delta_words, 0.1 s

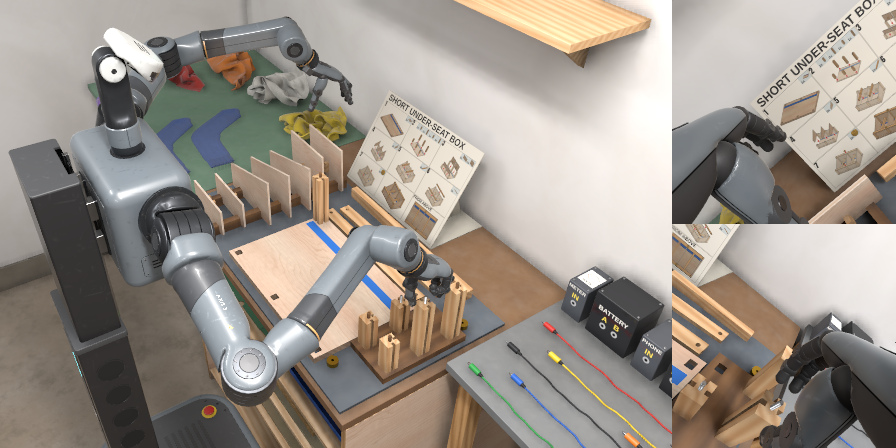R 196 991 1002, 0 100 0, 84 0 54, 47, tips 17 15 123, 26 78 124, 6 78 125, -13 40 67. L -10 907 1691, 0 100 0, -89 0 -45, 96, tips 17 13 122, 29 -106 123, 6 -107 125, -18 -107 121. Base. Camera 1196, 0 62 78, 100 -1 0

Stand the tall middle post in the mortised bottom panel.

R right 2 down 14t500499500i500500500m500500500r500500500 L right 0t500500500i500500500m500500500r500500500 B500500500
